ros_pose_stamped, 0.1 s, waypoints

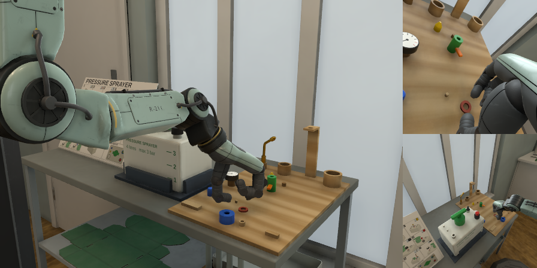R 329 298 31, -1 0 -100, 95 31 -1, 18, tips 22 30 128, 23 82 130, 8 53 90, -13 49 80. Base. Camera 301 -458 385, -7 97 -24, 100 7 -1
pose: {position: {x: 0.3285, y: 0.2979, z: 0.0312}, orientation: {x: -0.586, y: -0.811, z: 0.002, w: 0.002}}
gripper: {position: 0.0179}
thumb: {thumb_x: 0.0223, thumb_y: 0.0304, thumb_z: 0.1283}
index: {index_x: 0.0229, index_y: 0.0823, index_z: 0.1300}
middle: {middle_x: 0.0079, middle_y: 0.0526, middle_z: 0.0897}
ring: {ring_x: -0.0133, ring_y: 0.0489, ring_z: 0.0797}
base: {forward: 0.0000, left: 0.0000, turn_left: 0.000}

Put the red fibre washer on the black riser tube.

pose: {position: {x: 0.3308, y: 0.2941, z: 0.0232}, orientation: {x: -0.591, y: -0.807, z: 0.000, w: 0.002}}
gripper: {position: 0.0180}
thumb: {thumb_x: 0.0223, thumb_y: 0.0298, thumb_z: 0.1284}
index: {index_x: 0.0229, index_y: 0.0826, index_z: 0.1300}
middle: {middle_x: 0.0072, middle_y: 0.0526, middle_z: 0.0896}
ring: {ring_x: -0.0138, ring_y: 0.0486, ring_z: 0.0798}
